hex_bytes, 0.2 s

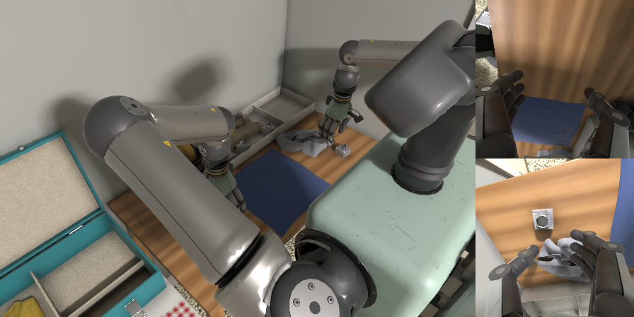R 331 802 961, 1 100 0, -80 0 -60, 50, tips 0 -35 145, 23 33 146, 0 33 147, -23 33 146. L -68 772 611, 0 100 -1, -76 1 65, 99, tips 0 59 145, 23 -57 147, 0 -57 147, -23 -58 147. Base. Camera 886, -2 69 72, 100 3 0

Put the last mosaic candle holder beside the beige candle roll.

90078285D7FB7FA825969800800800800800800800800800800800800800800800800800800364800800800800800800800800800800800800800800800
